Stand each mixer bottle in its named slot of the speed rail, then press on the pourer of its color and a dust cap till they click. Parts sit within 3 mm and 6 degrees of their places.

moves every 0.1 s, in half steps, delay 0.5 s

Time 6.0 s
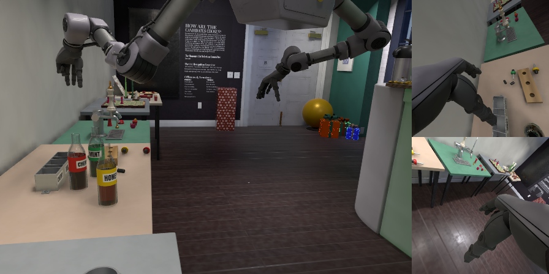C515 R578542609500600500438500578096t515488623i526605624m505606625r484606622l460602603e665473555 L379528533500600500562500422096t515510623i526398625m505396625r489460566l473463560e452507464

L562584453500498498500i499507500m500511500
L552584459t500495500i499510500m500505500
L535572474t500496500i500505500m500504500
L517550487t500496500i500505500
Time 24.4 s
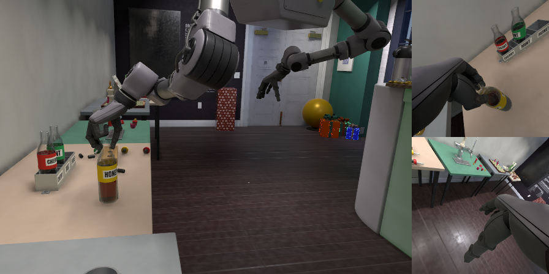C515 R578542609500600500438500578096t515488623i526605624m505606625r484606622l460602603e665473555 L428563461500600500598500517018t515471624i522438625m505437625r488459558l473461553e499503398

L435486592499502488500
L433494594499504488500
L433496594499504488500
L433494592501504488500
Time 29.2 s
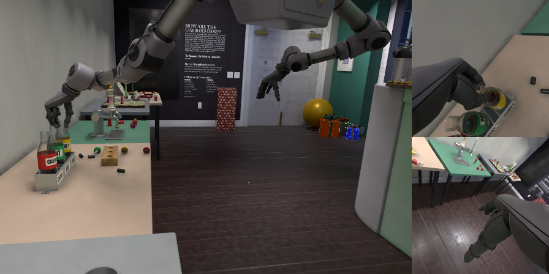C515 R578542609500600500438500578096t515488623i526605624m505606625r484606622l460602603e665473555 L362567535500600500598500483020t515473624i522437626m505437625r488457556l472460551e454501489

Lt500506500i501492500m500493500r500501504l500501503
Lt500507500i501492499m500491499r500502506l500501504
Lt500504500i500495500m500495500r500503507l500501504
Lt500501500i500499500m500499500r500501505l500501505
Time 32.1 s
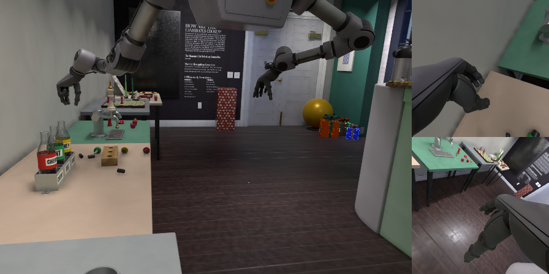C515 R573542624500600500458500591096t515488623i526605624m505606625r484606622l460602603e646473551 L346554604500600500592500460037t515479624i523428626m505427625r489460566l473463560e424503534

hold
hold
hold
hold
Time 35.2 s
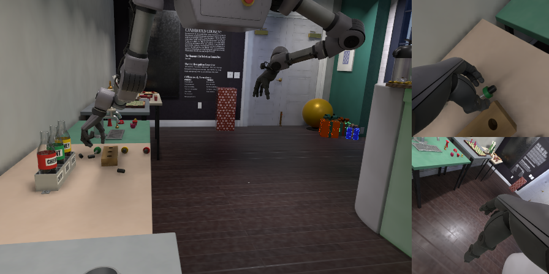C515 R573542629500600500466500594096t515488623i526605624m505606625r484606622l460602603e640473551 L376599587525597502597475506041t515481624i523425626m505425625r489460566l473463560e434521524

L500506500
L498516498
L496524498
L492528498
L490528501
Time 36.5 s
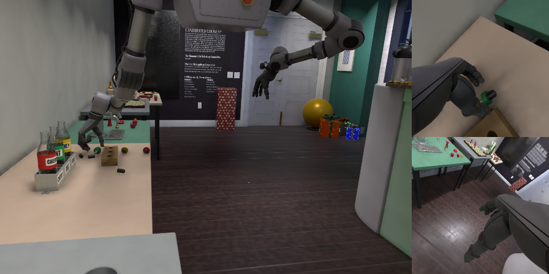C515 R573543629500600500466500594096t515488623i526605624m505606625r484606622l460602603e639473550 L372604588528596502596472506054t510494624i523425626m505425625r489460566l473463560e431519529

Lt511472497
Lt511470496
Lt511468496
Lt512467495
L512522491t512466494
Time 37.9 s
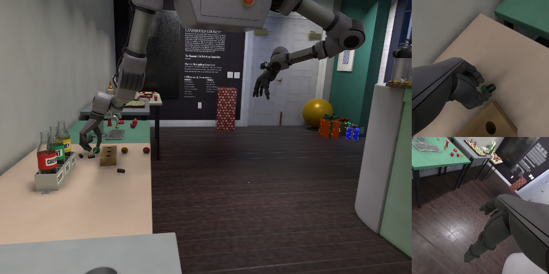C515 R574542629500600500466500594096t515488623i526605624m505606625r484606622l460602603e640473551 L375603587527596502596473507017t524457618i523425626m505425625r489460566l473463560e433520527

L498500500
L494500500t499503500i500498500m500498500
L490498501
L488498501
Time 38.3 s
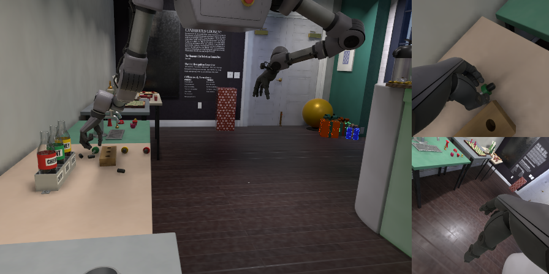C515 R573542629500600500466500594096t515488623i526605624m505606625r484606622l460602603e640473551 L375602587526597502596474507038t516478624i523425626m505425625r489460566l473463560e433520526

L490498501t500501500
L494500500
hold
hold
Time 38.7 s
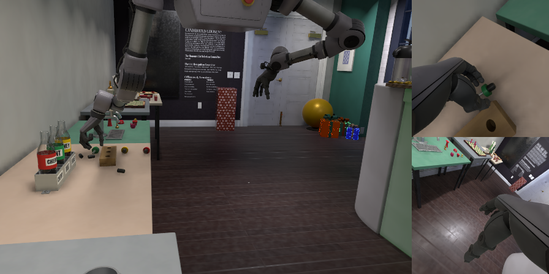C515 R573542629500600500466500594096t515488623i526605624m505606625r484606622l460602603e640473551 L374602587526597502596474507043t515482624i523424626m505424625r489460566l473463560e432520527

L498510500
L498522500
L498528500
L500526500
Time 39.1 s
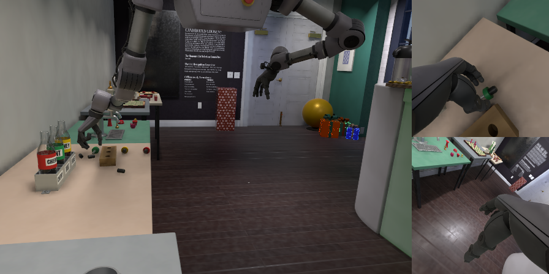C515 R573542629500600500466500594096t515488623i526605624m505606625r484606622l460602603e640473551 L372601587526597502596474507045t515483624i523423626m505423625r489460566l473463560e431520527

L500516500500500502500
hold
hold
hold
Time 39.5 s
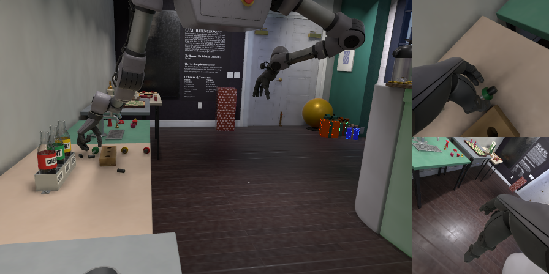C515 R573542629500600500466500594096t515488623i526605624m505606625r484606622l460602603e640473551 L372605587526597502596474507045t515483624i523423626m505423625r489460566l473463560e431519529

hold
hold
Lt500496500i500504500m500504500
Lt500494500i499506500m500505500
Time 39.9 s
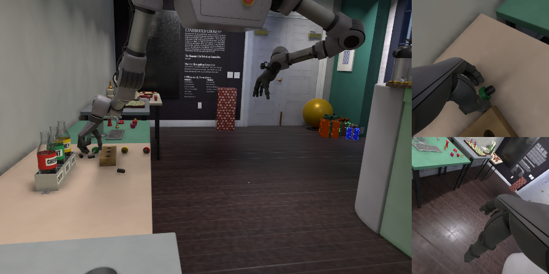C515 R573542629500600500466500594096t515488623i526605624m505606625r484606622l460602603e640473551 L372607587525597502597475507045t515483624i523423626m505423625r489460566l473463560e431519531

Lm500505500
Lt500501500i499506500m500505500
Li499506500m500505500
Li499506500m500505500
Li499506500m500505500
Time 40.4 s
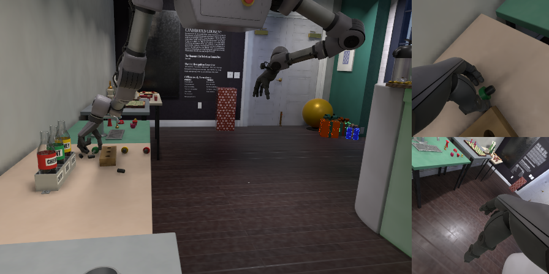C515 R573542629500600500466500594096t515488623i526605624m505606625r484606622l460602603e640473551 L372607587525597502597475507041t515482625i523425626m505425625r489460566l473463560e431519531

Li499506500m500505500
Li499506500m500505500
Li500503500m500505500
Li500501499m500505500
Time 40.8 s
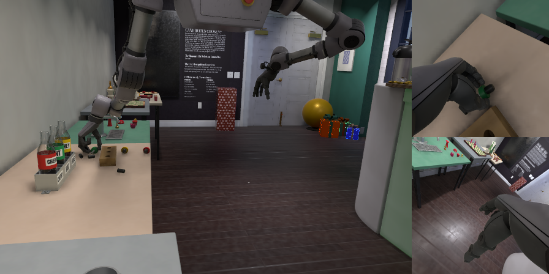C515 R573542629500600500466500594096t515488623i526605624m505606625r484606622l460602603e640473551 L372607587525597502597475507033t515481625i522433626m505432625r489460566l473463560e431519531

Lm500505500
Lm500505500
Lm500506500
Lm500506500
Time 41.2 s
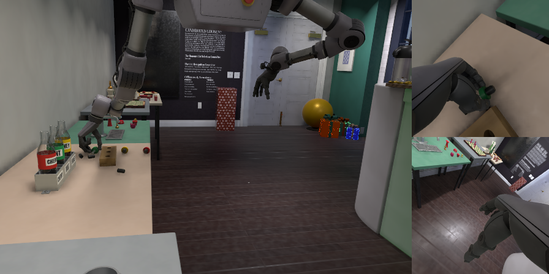C515 R573542629500600500466500594096t515488623i526605624m505606625r484606622l460602603e640473551 L372607587525597502597475507029t514483625i522439626m505438625r489460566l473463560e431519531

Lt501489498i500504499m500503498
Lt502476495i499510497m500506496r500500497l500500498
Lt503465490i499516494m500510493
Lt503466489i499518492m500512492r500500497l500500497
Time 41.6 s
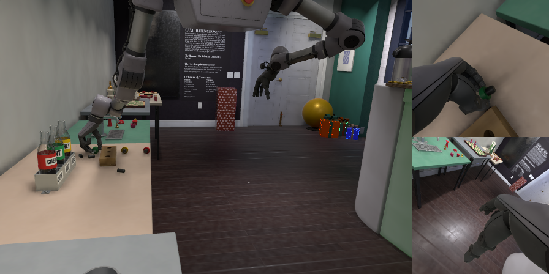C515 R573542629500600500466500594096t515488623i526605624m505606625r484606622l460602603e640473551 L372607587525597502597475507026t514483625i522439625m505444626r489460566l473463560e431519531

Lt504466489i498521492m500514492r500500497
Ll500500498
Lm500513493r500500497l500500498
Lt505466488r500500497l500500498
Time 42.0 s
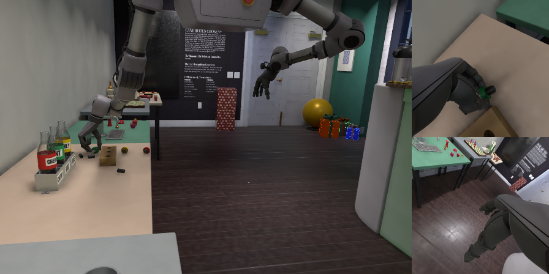C515 R573542629500600500466500594096t515488623i526605624m505606625r484606622l460602603e640473551 L372607587525597502597475507020t514478624i522438626m505447625r489460564l473463558e431519531

L500492498
L500476498r500499497l500499498
L500452496496502502500
L501426490490506509500
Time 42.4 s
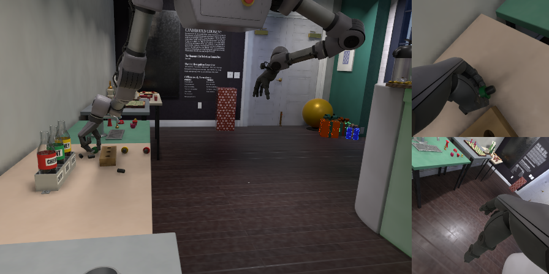C515 R573542629500600500466500594096t515488623i526605624m505606625r484606622l460602603e639473551 L372607587525597502597475507019t513478624i522439626m505448624r489460561l473463555e431519531

L503416476481512517500t506464487i498521491m500513493r500499499l500499498
L504422460469520526500t506460484i498524490m500515491r500498499
L505430448462526532500t507456481i498526488m500517490l500499499
L507432440462530534500t507455479i498527487m500518489l500499499
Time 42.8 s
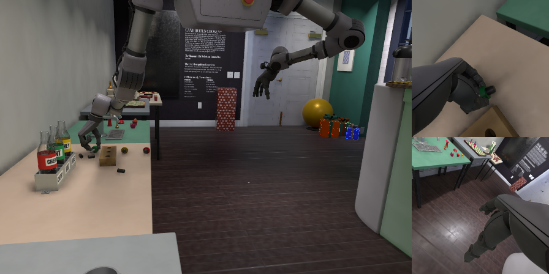C515 R573542629500600500466500594096t515488623i526605624m505606625r484606622l460602603e640473551 L372602587525597501597475507019t513478624i522439626m505448624r488459557l473462553e432520527

L508434431462532534500
L508434423464532534500
L508438417464534534500
L507440411464534534500
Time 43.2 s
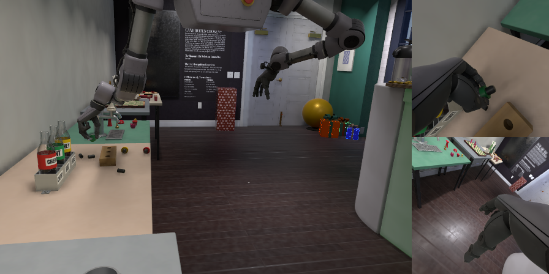C515 R573542629500600500466500594096t515488623i526605624m505606625r484606622l460602603e640473551 L372587580510598484599489499019t514477624i522439626m505448625r488457556l472461551e437523519

L507448407464534534500
L505454408464534534500
L501462410464534532500
L497470414464532534500
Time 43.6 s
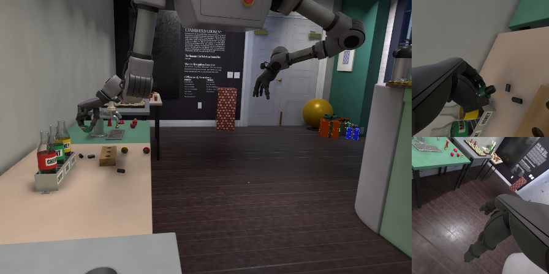C515 R573542629500600500466500594096t515488623i526605624m505606625r484606622l460602603e640473551 L372571563477588459596513474018t514477624i522439626m505448625r488457556l472460551e445525504

L496476418462532534500
L494482424464532534500
L492486426464530534500
L492488426464530534500t507459483i498526488m500516491
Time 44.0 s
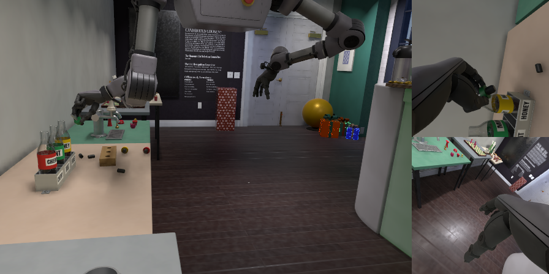C515 R574542629500600500466500594096t515488623i526605624m505606625r484606622l460602603e640473551 L372560544447567448582524448018t514477624i522439626m505448625r488457556l472460551e450522483

L492490430462530534500t506466488i498523491m500512494l500499500
L490492432464528532500t506467489i498522491
L489502446471522526500
L492518464483514517500
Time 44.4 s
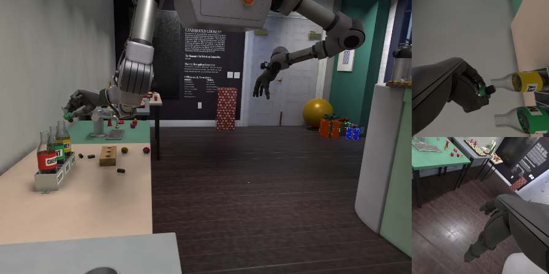C515 R574542629500600500466500594096t515488623i526605624m505606625r484606622l460602603e640473551 L370555530425542448564525427018t514477624i522439626m505448625r488457556l472460551e447513463

L497522484492506508500m500511494
L502514496t505466488
hold
hold
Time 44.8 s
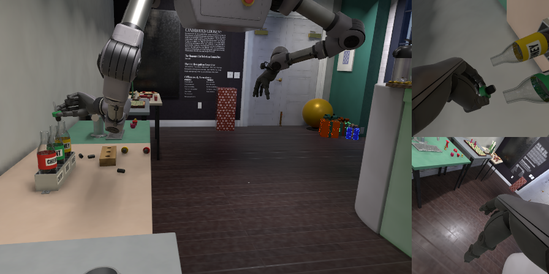C515 R573542629500600500466500594096t515488623i526605624m505606625r484606622l460602603e640473551 L368552516409510459542517411019t515477624i522438626m505448625r488457556l472459550e441503450

hold
L500504504494500498500
L500508506488500499500
L500516504
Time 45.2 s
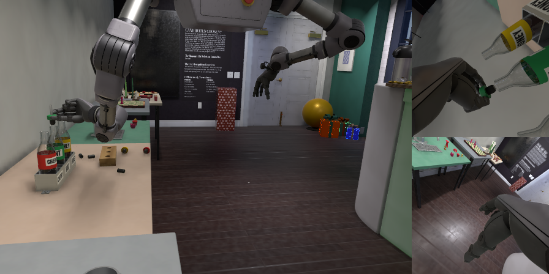C515 R574542629500600500466500594096t515488623i526605624m505606625r484606622l460602603e640473551 L368555513407502463537514408019t515477624i522439626m505448625r488457556l472459550e440503451

L502524502496500500500
L504526502
L504524502
L504520500500500498500
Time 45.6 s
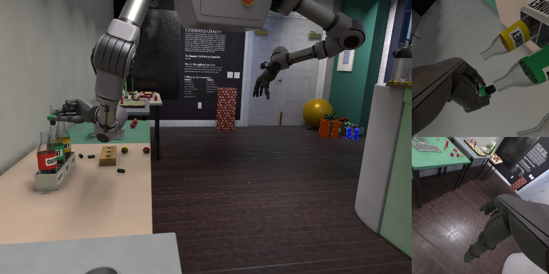C515 R573542629500600500466500594096t515488623i526605624m505606625r484606622l460602603e640473551 L368556513407501463537510408019t515477624i522439626m505448625r488457556l472459550e440503451

L502516498
L504516496t505464487i498524490
L506518496t506460484i498526488m500513492
L506518496t506456480i498524489m500519487
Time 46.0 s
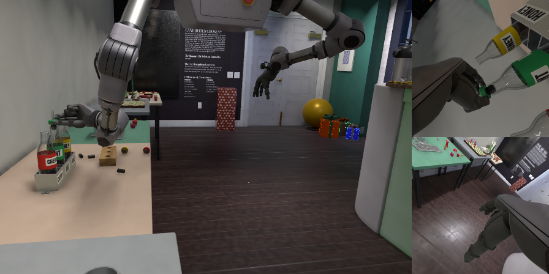C515 R573542629500600500466500594096t515488623i526605624m505606625r484606622l460602603e640473551 L368561514407500463537508408019t515477624i522439626m505448625r488457556l472459550e442506454

Lt508454479i498525489m500520487
hold
hold
L506520496
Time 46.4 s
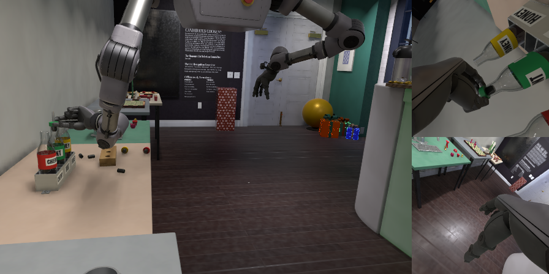C515 R573543629500600500466500594096t515488623i526605624m505606625r484606622l460602603e639473550 L368562514407499463537509407019t512477624i522439626m505448625r488457556l472459550e442507455

L508522494
hold
hold
L506508496t505464487i498519492m500515490
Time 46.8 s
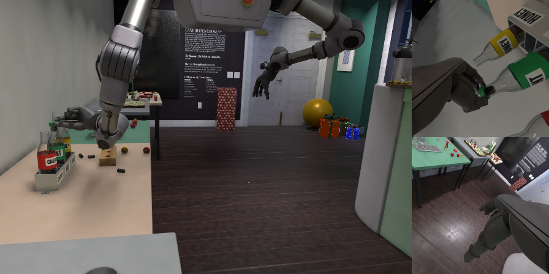C515 R573543629500600500466500594096t515488623i526605624m505606625r484606622l460602603e639473550 L368562514407499463537509407018t512477624i522439626m505448625r488457556l472459550e442507455

L502498498t502487497i499507498m500506497
L502496500t500501500i500499500m500499500
hold
Lt499500500m500499500
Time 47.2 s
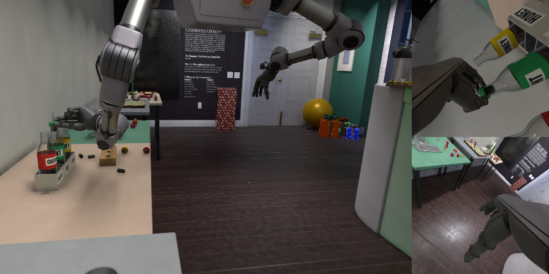C515 R573543629500600500466500594096t515488623i526605624m505606625r484606622l460602603e639473551 L368562514407499463537509407018t512476624i522438626m505448625r488457556l472459550e443507455

Lt499500500i500500499m500499500
Lt499502500i500498500m500497500
Lt500503499i501494499m500490500r500501503l500501502
Lt501501500m500487500r500502506l500501504
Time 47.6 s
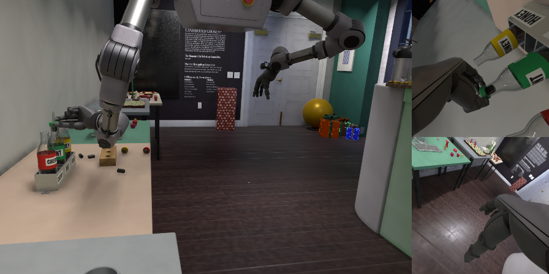C515 R573542629500600500466500594096t515488623i526605624m505606625r484606622l460602603e640473551 L368561514407501463537508408023t513479624i522436626m505446625r488457556l472459550e442506454

L508498504t502499500i500497500m500489500r500503506l500501504
L522498509t502501500i500497500m500491500r500502506l500501505
L549498521498500498500t501504500i501494500m500491500r500501504
L574498534496500494500t501508500i501491500m500490500r500500503l500501503
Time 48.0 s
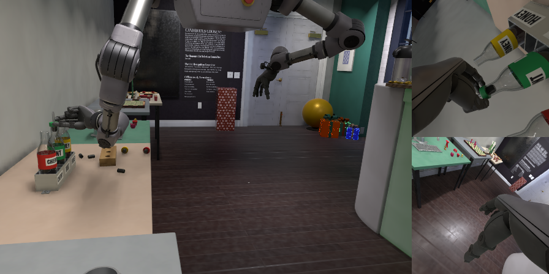C515 R573542629500600500466500594096t515488623i526605624m505606625r484606622l460602603e640473551 L368561514407501463537508408028t512481624i522434626m505443625r488457556l472459551e442506454

L581502548489500481500t500510500i501490500m500490500r500500502l500501503
L571510556478502465500t500507500i501493500m500493500l500501502
L557516563472508455500t500503500m500496500
L553518565471512451500t500499500
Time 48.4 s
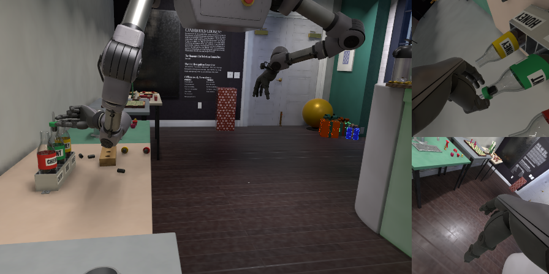C515 R573542629500600500466500594096t515488623i526605624m505606625r484606622l460602603e640473551 L375561517407501463537506407042t515483624i523427625m505427625r489460564l473461557e446507454

L551522565475516451500t500498500
L552526569478520453500
L552530573480528453500t500499500
L548532572486532455500
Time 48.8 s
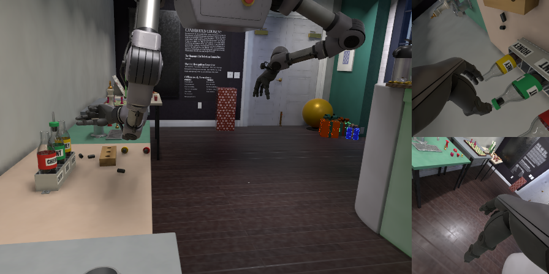C515 R573542629500600500466500594096t515488623i526605624m505606625r484606622l460602603e640473551 L388563527409516463535486407058t515491624i524418625m505419625r489460566l473462559e461509457

L546536570490536458500
L546538572492540458500
L548540574492544460500
L546540574492546460500
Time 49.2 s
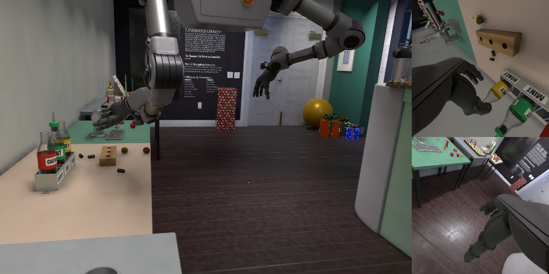C515 R574542629500600500466500594096t515488623i526605624m505606625r484606622l460602603e639473551 L399569542414541471513462408056t515489624i524418625m505418625r489460566l473462559e475513466

L546538570492546462500
L544536570492548464500
L541532564490548464500
L535526556486546465500
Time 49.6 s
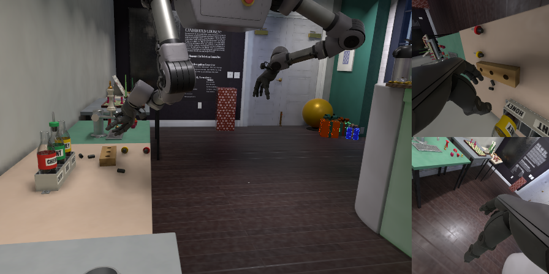C515 R574542629500600500466500594096t515488623i526605624m505606625r484606622l460602603e639473551 L409578557423563490477458412056t515489624i524418625m505418625r489460566l473462559e479517477

L529520549484546465500
L526516545482546467500
L524514543480546467500
L522510541478544467500
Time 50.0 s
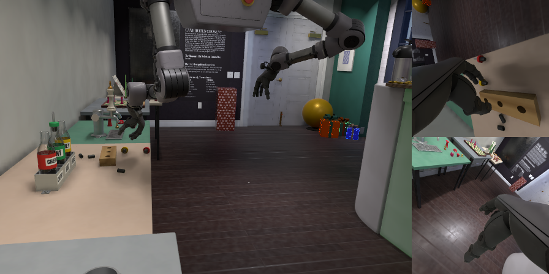C515 R574542629500600500466500594096t515488623i526605624m505606625r484606622l460602603e640473551 L419586572441580509440464429056t515489624i524418625m505418625r489460566l473462559e472522487

L520508537476544467500
L518508535476546469500
L518516535478544471500
L516526533478542471500
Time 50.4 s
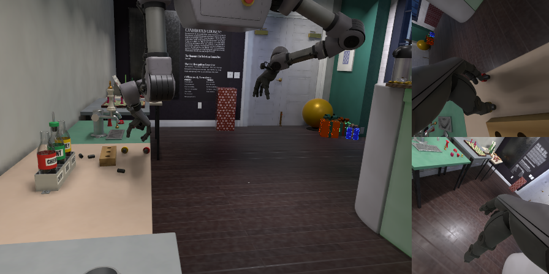C515 R573542629500600500466500594096t515488623i526605624m505606625r484606622l460602603e640473551 L426589583465592514414474456056t515489624i524418625m505418625r489460566l473462559e460525500

L513534525483530479500
L507536514489516489500
L504530500496506496500
hold
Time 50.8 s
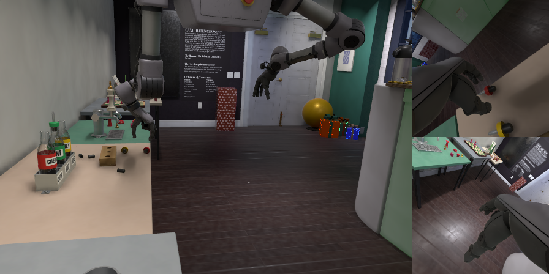C515 R573542629500600500466500594096t515488623i526605624m505606625r484606622l460602603e639473551 L432592591492599506401492493056t515489624i524418625m505418625r489460566l473462559e450524520

hold
hold
L500504500t500499500
L500518500t500496500i500504500m500504500
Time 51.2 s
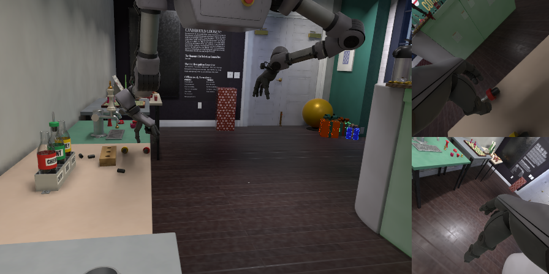C515 R574542629500600500466500594096t515488623i526605624m505606625r484606622l460602603e639473551 L433598594500600500400500504056t515489624i524418625m505418625r489460566l473462559e445520534

L500532500t500495500i500505500m500505500
L500538500t500495500i500505500m500505500
L500536502500498500500t500496500i500505500m500505500
L500524500t500496500i500505500m500505500
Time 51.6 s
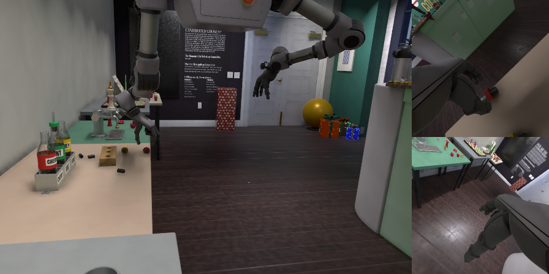C515 R573542629500600500466500594096t515488623i526605624m505606625r484606622l460602603e639473551 L433599594500600500400500504056t515489624i524418625m505418625r489460566l473462559e445520534

Lt500496500i500505500m500505500
Lt500496500i500505500m500505500
Lt500496500i500505500m500505500
Lt500496500i499505500m500505500
